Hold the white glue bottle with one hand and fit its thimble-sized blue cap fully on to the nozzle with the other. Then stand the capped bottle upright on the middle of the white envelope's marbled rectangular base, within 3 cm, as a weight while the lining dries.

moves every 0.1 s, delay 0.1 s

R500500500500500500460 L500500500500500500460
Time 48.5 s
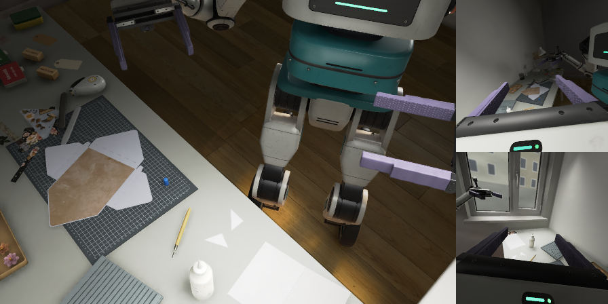C551 R464636421530512405405504471128e495673518 L555621360407507536536503593128e655660384

R500503499501501500460 L498502499
R500509498502502500460 L495506498500499499500
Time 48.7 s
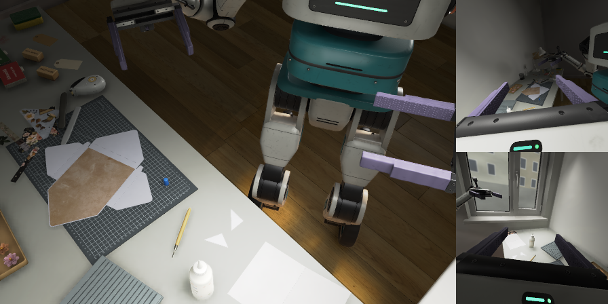C551 R464636421530512405404504471128e495673518 L555621360407507536536503593128e655660384

R500519496504504501500 L489513496500496497500
R499529493506506501500 L483520494500493496500
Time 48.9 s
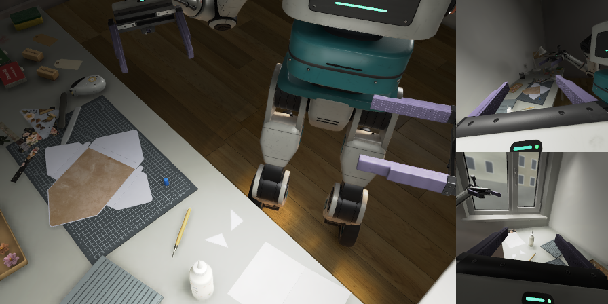C551 R464639420528514405404504473128e496673518 L553623359407508535535503594120e654660384

R498540491509508501500 L477527491501491495500
R498549489512511501500 L472534488501489493500
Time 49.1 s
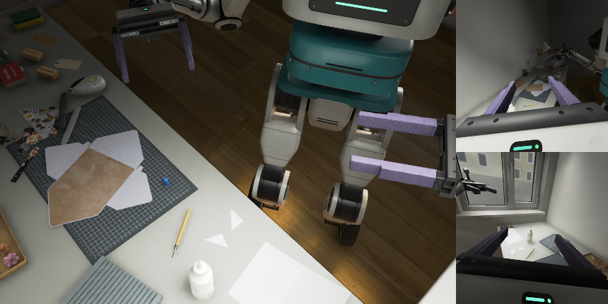C551 R464646418522519404403505478128e500674519 L549628358405511529530502595088e654661385

R498554489513512501500 L469538486500488492500
R498554489513512502500 L469539486500487492500
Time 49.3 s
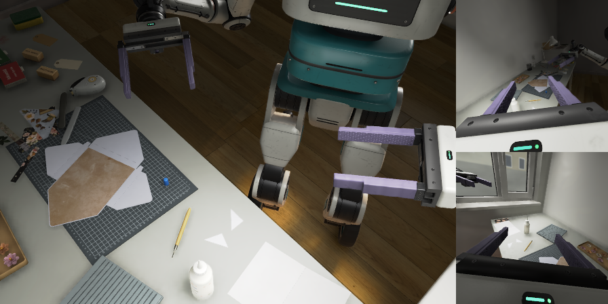C551 R464658416514528405401506487117e506674520 L542636355404517521522499598088e653662386

R498554489513512502460 L469539487501487491500
R498554489513513501460 L469539487501487491500
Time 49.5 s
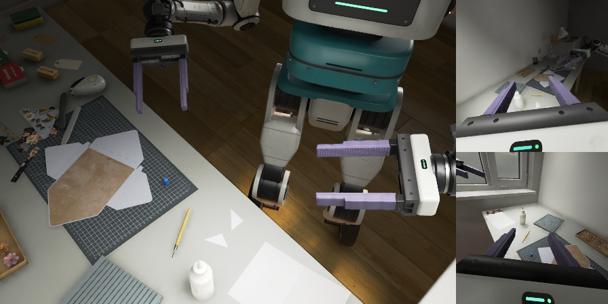C551 R463670413505537407400505497077e512674520 L535644352403522512512498599088e652664387

R497554488513512501475 L469539486501487492500e483507502
R496553488513512502500e520511481 L469539486500487492500e479509502
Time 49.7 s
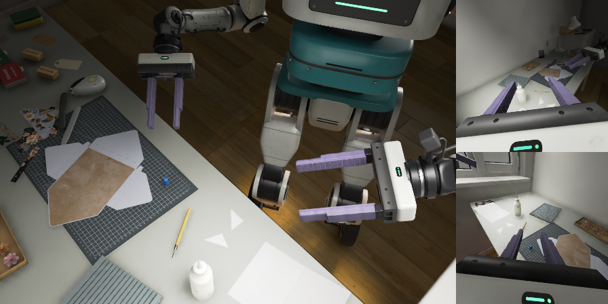C551 R463682411496545411400504507042e517675519 L528653349404529503503497600088e649665387

R496548487512510502500e518512477 L469539486500487491500e476508502
R496539486509508501500 L470539486501487491500
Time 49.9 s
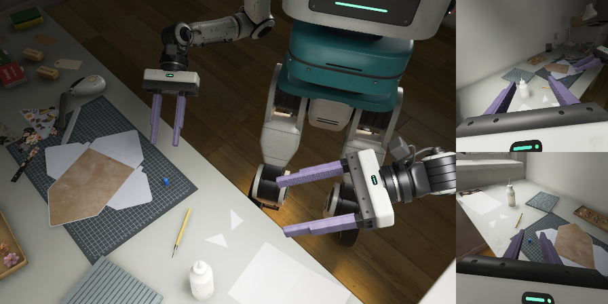C551 R462693408488553416401502515042e521677515 L521661346406534495493497600088e644667387

R496529488506505500500 L470539486501487491500
R498518492 L470540486500486492500
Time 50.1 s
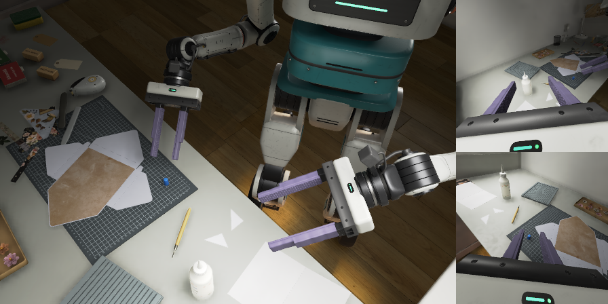C551 R461701404484558420402501521042e524680510 L515670343410541486484497599088e638668388

R499508495 L471539487500487492500
L473539487501487491500
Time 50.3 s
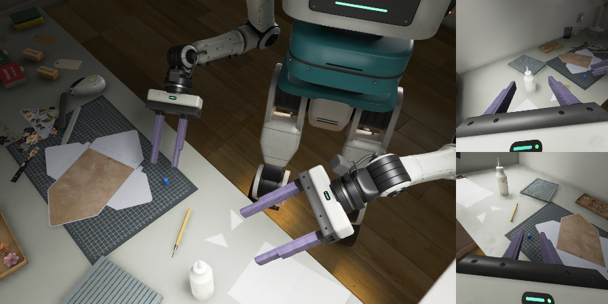C551 R461704403483559421402500521042e525681508 L508679340414546477474498596088e631670389

R500501500 L476536488501490493500
L479531491500494496500
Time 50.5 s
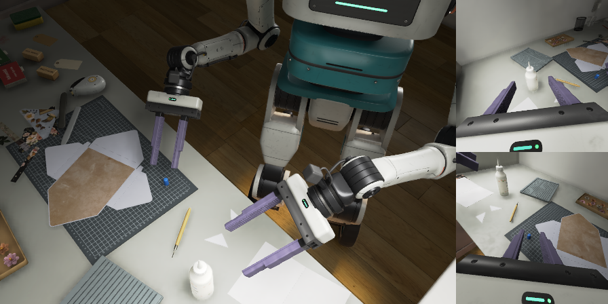C551 R461704403483559421402500521042e525681507 L502687337419551471465499594088e623671390

L485523493500497498500
L491515495
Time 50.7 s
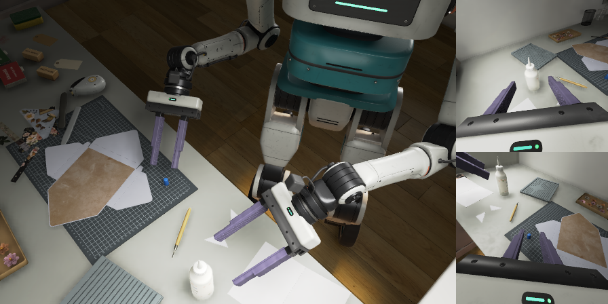C551 R461704403483559421402500521042e525681507 L498693336421553468463500593088e617671392

L496508497
hold
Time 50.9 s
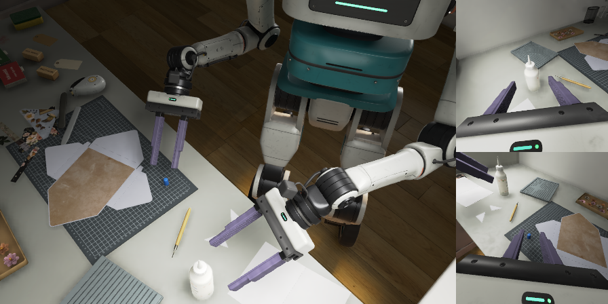C551 R461704403483559421402500521042e525681507 L496696335422553468462500592088e615671392

hold
L499500500
R501502498 L496503498
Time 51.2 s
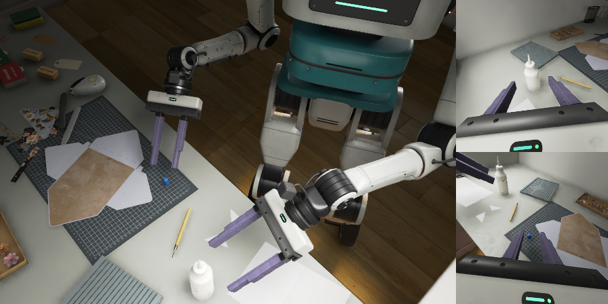C551 R461704403483559421402500521042e525681507 L496696335422553468462500592088e614671392

R502505494 L490506496
R502510490 L481512493
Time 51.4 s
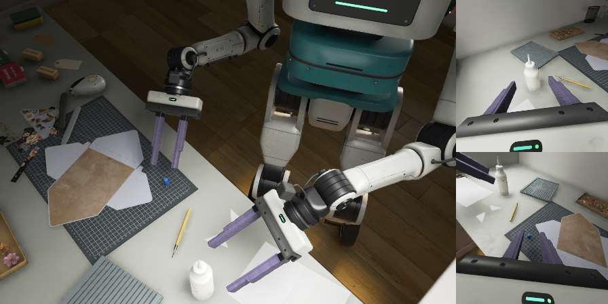C551 R461705402483559421402500521042e525681507 L495696334422553468462500592088e614670392

R502514487e497503496 L475517491
R500514488 L475517491
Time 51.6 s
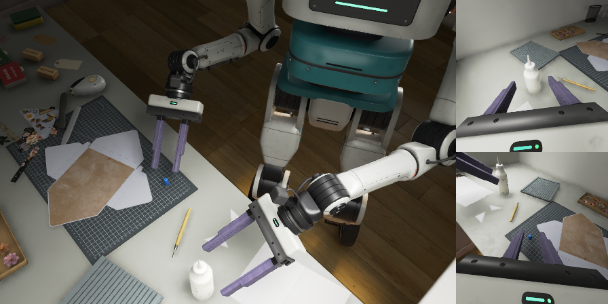C551 R461707400483559421402500521042e525682505 L492699333422553468462500593088e609669392

R499512491 L479514492
R499508494 L486510494
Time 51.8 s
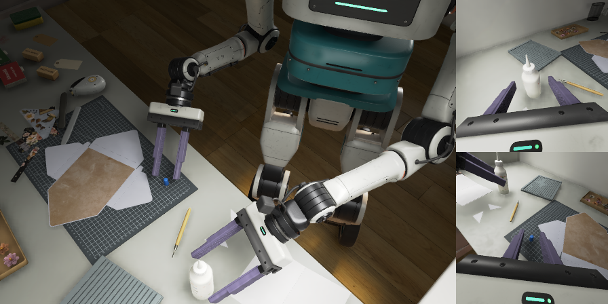C551 R461710398483559421402500521042e524682505 L486703331422553468462500593088e603666391

R499506496 L491506496
L496503498
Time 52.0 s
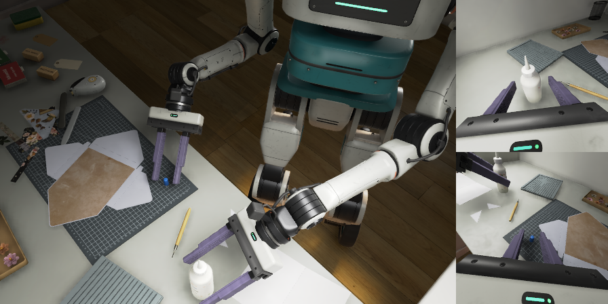C551 R461712396483559421402500521042e524683504 L482705330422553468462500593088e599663391

R500501499
hold
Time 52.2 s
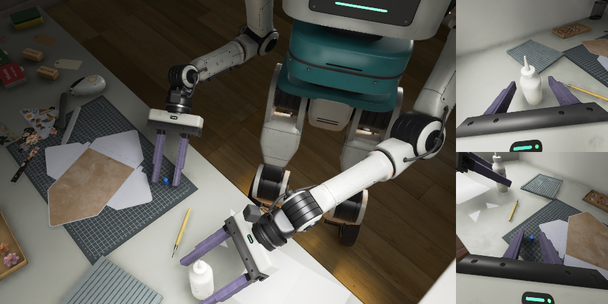C551 R461713396483559421402500521042e524683503 L481706329422553468462500593088e597662391

R500500500500500500460 L501500500500499500460
R500500500500500500460 L500500500500499500460
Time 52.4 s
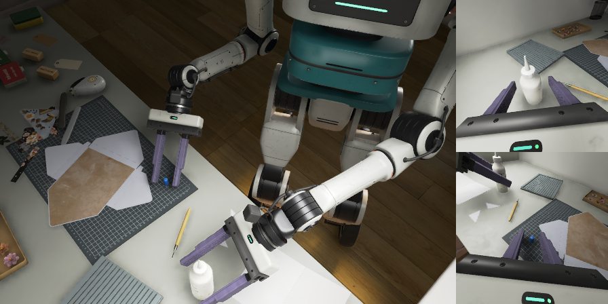C551 R461713395483559421402500521042e524683503 L481706329422553468462500593088e597662391

R500500500500500500460 L500500500500500500460
hold
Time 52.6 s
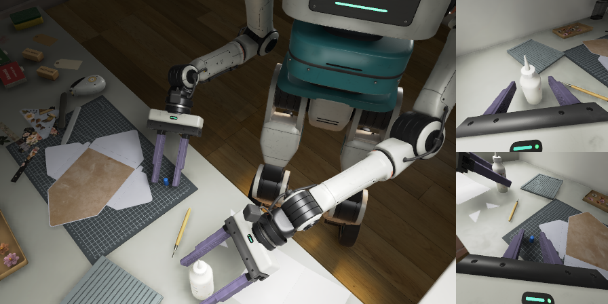C551 R461713395483559421402500521042e524683503 L481706329422553467461500592088e597662391

R500500500500500500479 L500500499500500500460
L500500499500500500479
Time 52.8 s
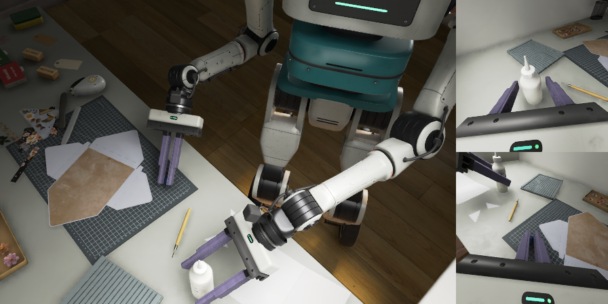C551 R461713395483559421402500521011e524683503 L481706329422553467461500592062e597662391

L500500500
hold
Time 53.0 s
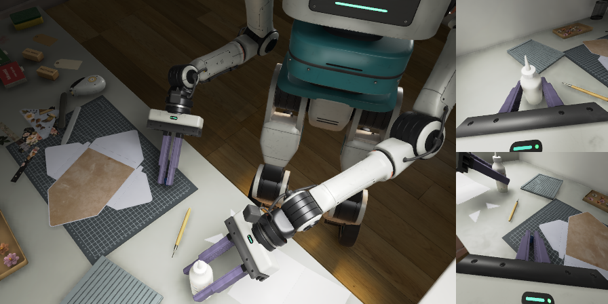C551 R461713395483559421402500521011e524683503 L481706329422553467461500592048e597662391

hold
hold
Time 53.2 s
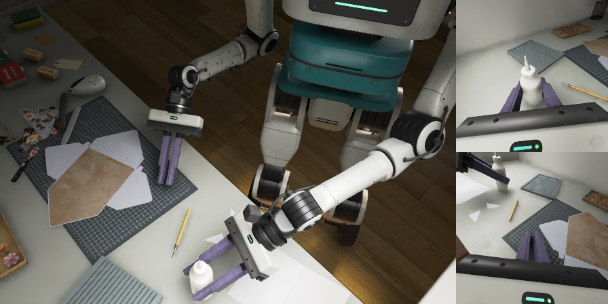C551 R461713395483559421402500521011e524683503 L481706329422553467461500592044e597662391

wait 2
R500495500
R501489499
R503480492500499500500
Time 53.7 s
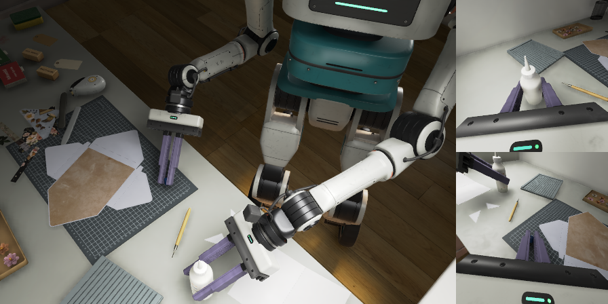C551 R461712395483559421402500521011e524683503 L481706329422553467461500592044e597662391

R506473484500497500500
R509468475500493500500
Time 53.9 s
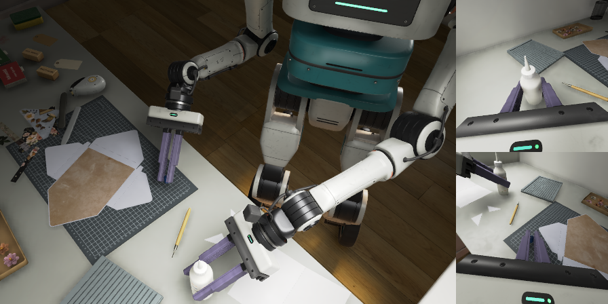C551 R462708394483559421402500521011e523684502 L481706329422553467461500592044e597662391

R513466468500490500500
R515465464500489500500
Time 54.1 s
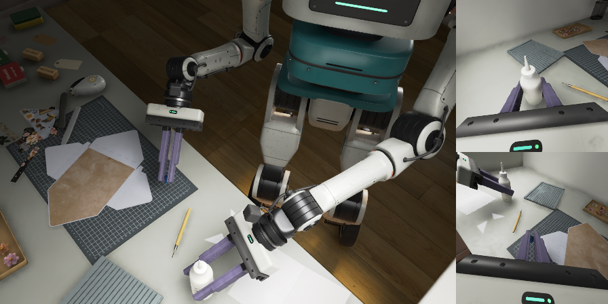C551 R464701389487559420401500516011e518685497 L481706329422553467461500592044e597662391

R515465463500489500500
R515466463500489500500e468501457
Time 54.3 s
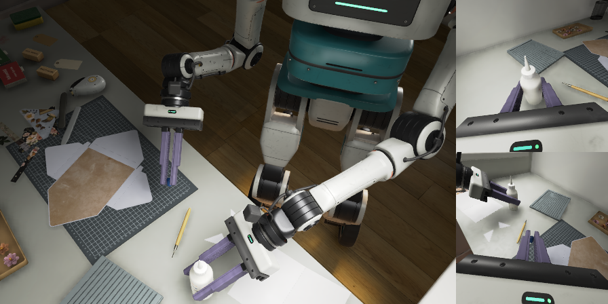C551 R467693381493559420400500508011e510687490 L481706329422553467461500592044e597662391

R515466463499489500500e471498454
R516468462499489500500e472494453
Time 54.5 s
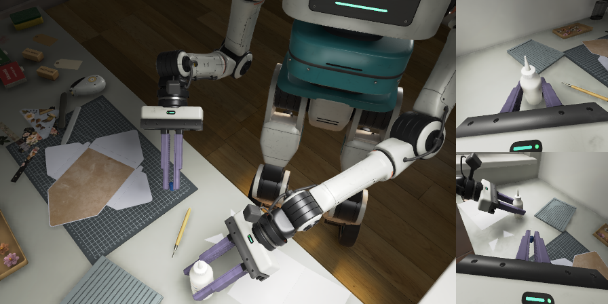C551 R470686373500559419400500500011e503687481 L481706329422553467461500592044e597662391

R517471460500489500500e475490453
R518475458500489500500e480487453
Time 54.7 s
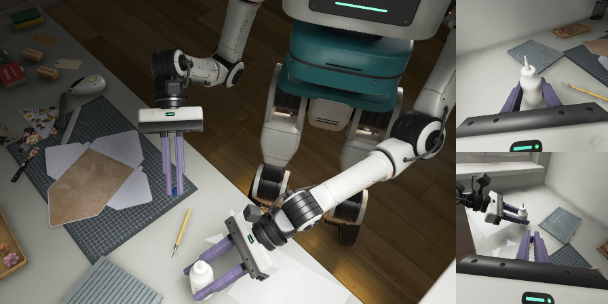C551 R474679365507559419400500492011e497686470 L481706329422553467461500592044e597662391

R518480456500489500500
R518485454499490500500
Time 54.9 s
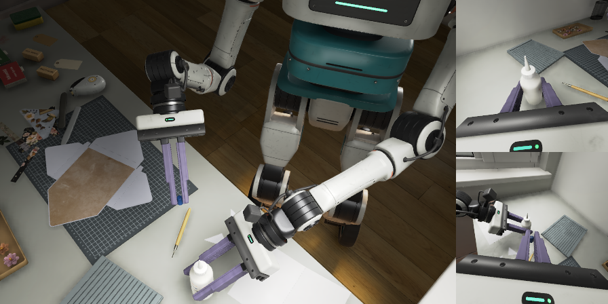C551 R478673355513559421401500483011e492683460 L481706329422553467461500592044e597662391

R518489454499490500500
R517494459499492499500e499485466
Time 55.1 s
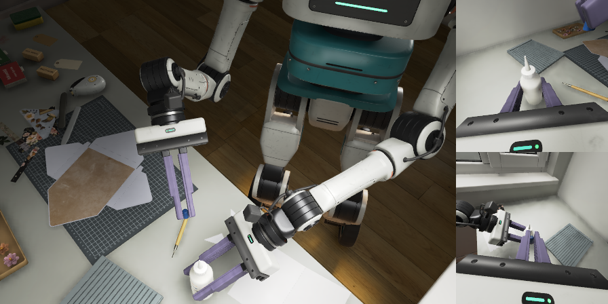C551 R481670345520559422403500476011e489679450 L481706329422553467461500592044e597662391

R513497466499494499500e504488473
R509499477499497500500
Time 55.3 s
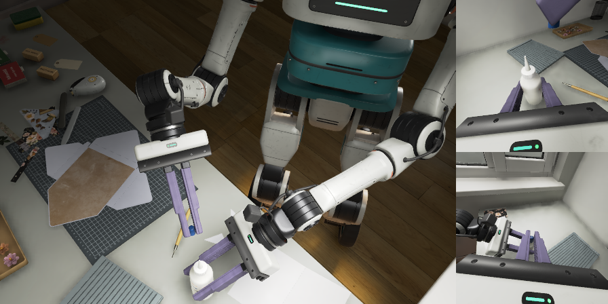C551 R485668336525559423405500469011e488676442 L481706329422553467461500592044e597662391

R505500486
R503501493
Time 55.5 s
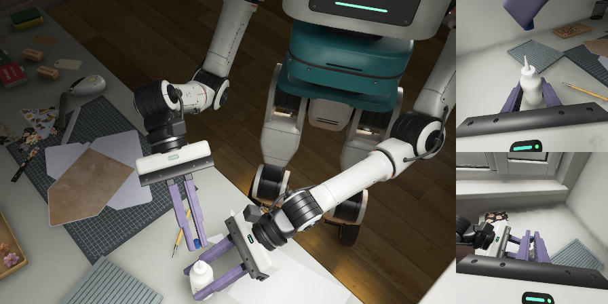C551 R487668330528559424406500466011e489674438 L481706329422553467461500592044e597662391

hold
hold
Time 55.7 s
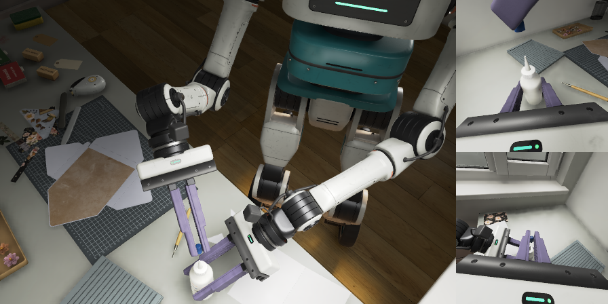C551 R488668329527559424406500466011e489673437 L481706329422553467461500592044e597662391

hold
R500505500
R500510500
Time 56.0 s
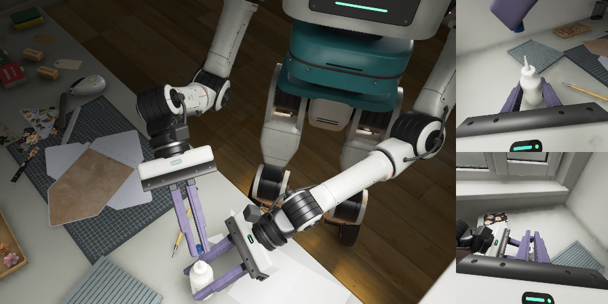C551 R488668329527559424406500466011e489673437 L481706329422553467461500592044e597662391

R499516499
R499519499
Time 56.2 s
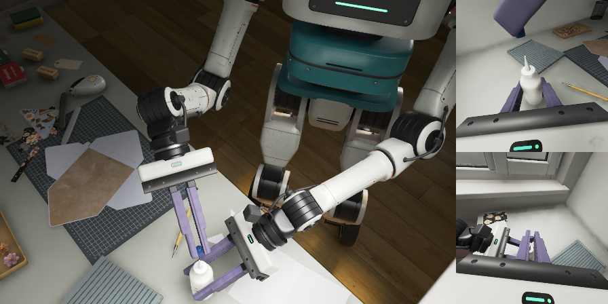C551 R488670329527559424406500466011e489674438 L481706329422553467461500592044e597662391

R500517500
R500514500
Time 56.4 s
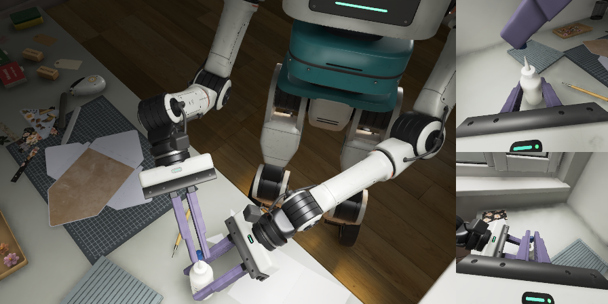C551 R488674328527559424406500466011e490675440 L481706329422553467461500592044e597662391

R500511500
R500508500
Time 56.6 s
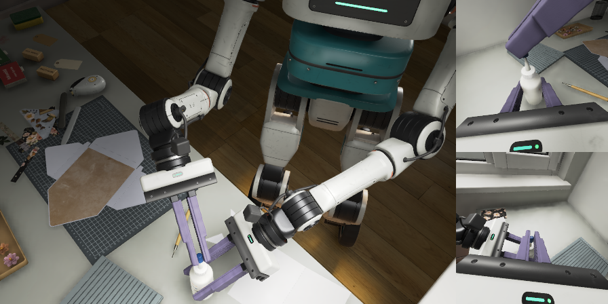C551 R488677328527559424406500466011e490676441 L481706329422553467461500592044e597662391

R500504500
R500502500
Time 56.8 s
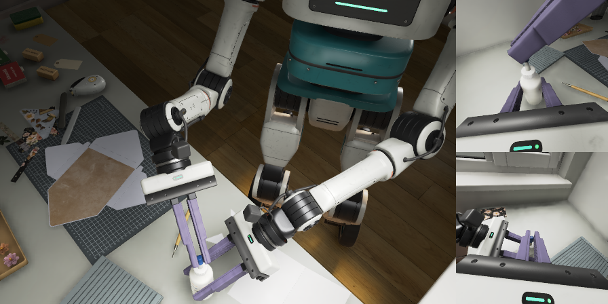C551 R488679328527559424406500466011e491676442 L481706329422553467461500592044e597662391

hold
hold
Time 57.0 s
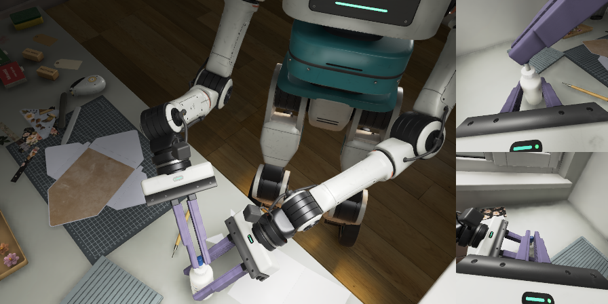C551 R488679328527559424406500466011e491677442 L481706329422553467461500592044e597662391

R500504500
R500508500e504502501
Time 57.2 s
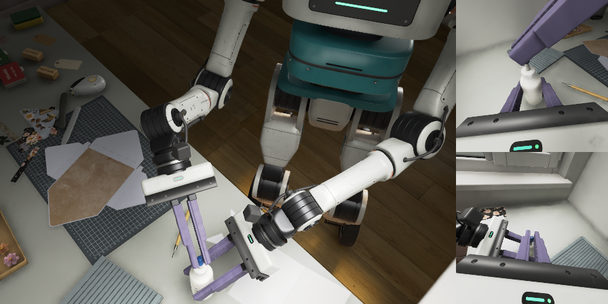C551 R488679328527559424406500466011e491677442 L481706329422553467461500592044e597662391

R500509500e505502501
R500510500
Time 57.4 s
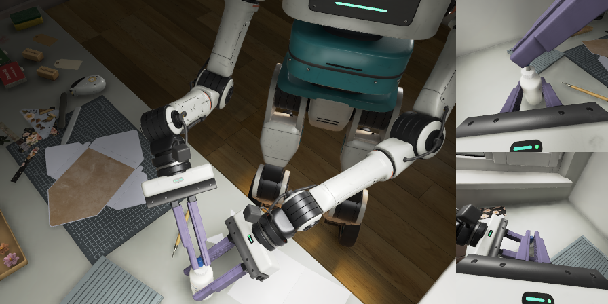C551 R488681328527558423406500466011e491677442 L481705329422553467461500592044e597662391

R500513500
R501514500
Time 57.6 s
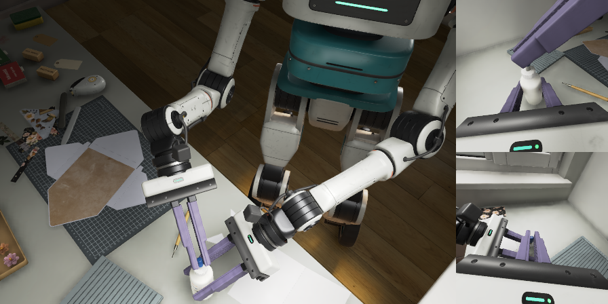C551 R488681328527557423406500466011e492677443 L481705329422553467461500592044e597662391

R501515500
hold
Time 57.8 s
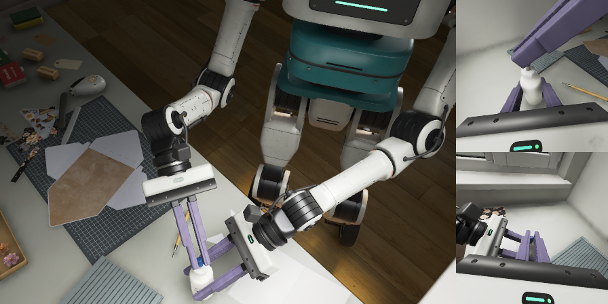C551 R488681328527557422406499467011e492678443 L481705329422553467461500592044e597662391

hold
R500510500
R500505500
